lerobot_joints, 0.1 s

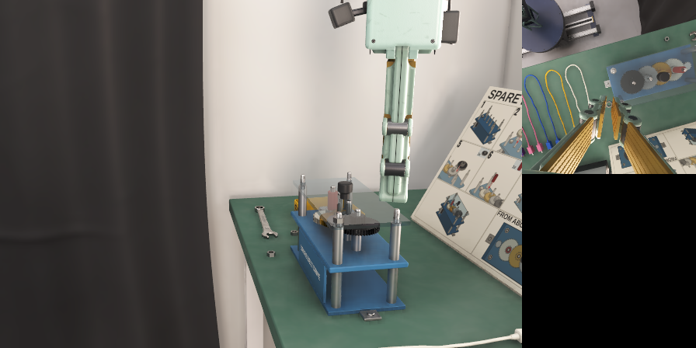R joints 54 39 102 0 40 -120, 481 -629 187, -1 0 -100, 91 -40 -1, 12. Torso joints 202. Base. Camera -143 -348 370, 95 -17 -25, -18 -98 0
{"j1.pos": 54.4, "j2.pos": 38.7, "j3.pos": 101.7, "j4.pos": -0.2, "j5.pos": 39.9, "j6.pos": -120.3, "grip.pos": 7, "t1.pos": 202.1, "forward.pos": 0.0, "left.pos": 0.0, "turn_left.pos": 0.0}

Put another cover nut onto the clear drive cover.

{"j1.pos": 53.6, "j2.pos": 40.5, "j3.pos": 98.3, "j4.pos": -0.3, "j5.pos": 41.1, "j6.pos": -135.3, "grip.pos": 0, "t1.pos": 201.9, "forward.pos": 0.1, "left.pos": 0.0, "turn_left.pos": 0.0}
